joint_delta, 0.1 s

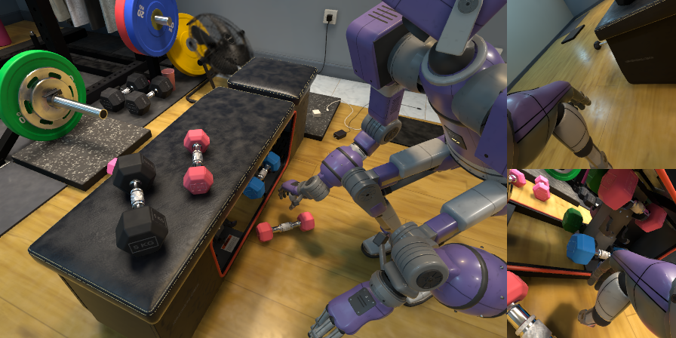R joints 22 11 -6 80 136 61 -65, 307 -359 115, 4 -13 -99, 17 -98 13, 45, tips 15 17 125, 21 77 125, 4 76 125, -13 77 121. L joints 33 26 -7 134 10 -79 23, 479 210 390, 0 0 -100, -100 0 0, 96, tips 15 12 123, 21 -106 124, 4 -106 125, -13 -107 122. Torso joints 12. Camera 737 395 1052, -27 -70 -66, -94 35 0

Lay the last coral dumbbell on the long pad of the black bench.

R546465501489554555492499t500500500i500500500r501501500 L500500500501501498500500 T499
